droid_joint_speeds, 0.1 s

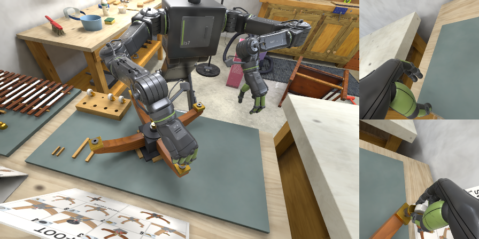R joints 81 34 -67 58 80 -62 -10, 681 -235 952, 4 1 -100, 87 49 4, 6, tips 16 33 124, 15 63 125, 7 45 62, -11 43 56, -22 42 51. L joints 96 32 -95 111 57 -90 95, 501 101 943, 0 0 -100, -97 -26 0, 56, tips 15 -12 125, 24 -82 125, 7 -83 125, -10 -40 66, -21 -39 59. Torso joints 368. Base. Camera 922 -345 1385, -65 24 -72, 28 96 7

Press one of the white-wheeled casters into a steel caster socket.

[0.00, 0.00, 0.00, 0.00, 0.00, 0.00, 0.00, 1.00, 0.000, 0.000, 0.000, 0.000, 0.000, 0.000, 0.000, 0.000, 0.000, 0.000, 0.000, 0.000, 0.000, 0.000, 0.000, 0.00, 0.00, 0.00, 0.00, 0.00, 0.00, 0.00, 0.42, 0.000, 0.000, 0.000, 0.000, 0.000, 0.000, 0.000, 0.000, 0.000, 0.000, 0.000, 0.000, 0.000, 0.000, 0.000, 0.000, 0.000, 0.000, 0.00]
